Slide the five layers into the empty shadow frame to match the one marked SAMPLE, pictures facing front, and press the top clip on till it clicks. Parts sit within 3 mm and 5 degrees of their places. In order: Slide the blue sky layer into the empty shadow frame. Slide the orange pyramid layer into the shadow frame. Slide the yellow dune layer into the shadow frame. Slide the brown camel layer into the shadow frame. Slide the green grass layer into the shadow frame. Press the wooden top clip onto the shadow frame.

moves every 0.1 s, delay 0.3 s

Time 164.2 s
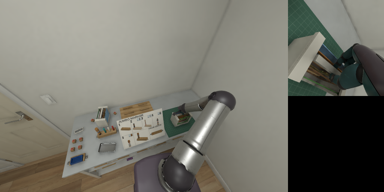C545 R599707395545589493481517597002t515536624i516561625m506544565r490541557l479538555e586581324

Rt502518493i503482493m500500507r500499506l500501502
Rt504531485i505470485m500500503r500500502l500501499
R499502499t505535482i506466482m500500497
R499503499r500500497
R499504498m500500497r500501497l501501498
R499506498t505535482i506468483m500500497l501501498
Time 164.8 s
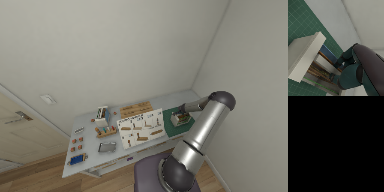C545 R599708395545589493481517597000t515536624i516560625m506543571r490540563l479539557e587582324

R499507498m500500497r500501497l500501498
R499508498
R499509499m500501498r500501498l500500498
R499510499
R499511498
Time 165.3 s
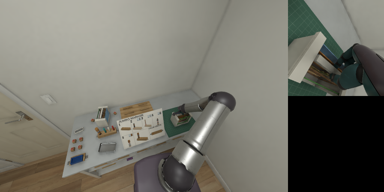C544 R599708395545589493481517597000t514536624i516559625m506543566r490541558l479541554e588582324

R499512498m500501498r499501499l500501499
R500500500500500500500
R500499499499500500500
hold
hold
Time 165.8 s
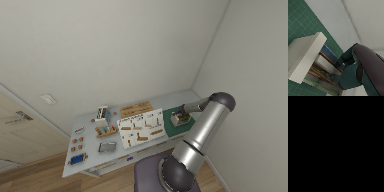C544 R599709396545589494481516597001t514536624i516558624m506544564r490542557l478541552e588584325

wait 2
R499499498
R499498498
hold
R499498498
hold
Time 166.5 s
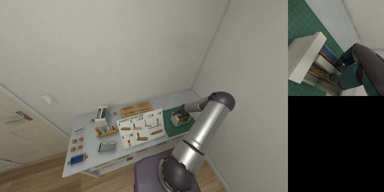C545 R599708395545589493481517597001t514536624i516558624m506545562r489543556l478542551e587583324

hold
R499497498t502519493i503483493
R499495498t500499500i500499500
R499490498t500498500i500502500
R500483498t500496500i500504500
R500475498
R500471499
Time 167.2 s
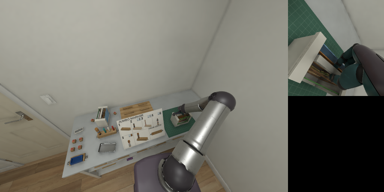C545 R599708394545589493481517597004t514534624i516560625m506545562r489543556l478542551e587582323

R499476500t500496500m500500502r500499502l500499501
R499486499t501497500m500500504r500498504l501498503
Rm500499508r500499503l501498506e495496501
Rm500499505r500499506
Ri499501500m500497505
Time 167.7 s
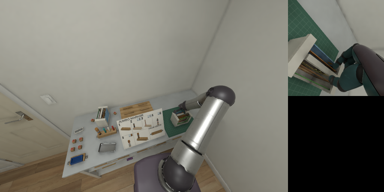C545 R599699395545589493481517597010t514530624i516564625m506545563r490542557l478541552e581573323

Rm500499504r500499505l500500502
R498496495500499500500t500487500i499514500r500500502l500500502
R495490489502498500500t500475500i499525500r500500502
R492481481504497499500t500466500i499534500m500501502
R489471472506496498500i500524500l501500501e531486455
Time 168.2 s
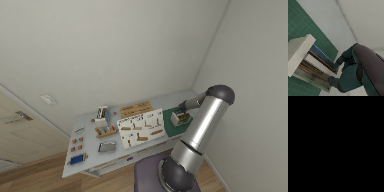C545 R599698395545589493481517597011t515528624i515565625m507542572r490540564l478539558e580572323

R486464466508495497500i501512499e530482446
R483459462509494497500
R482459461510494497500
R483461463509494497500
R486468468507495497500
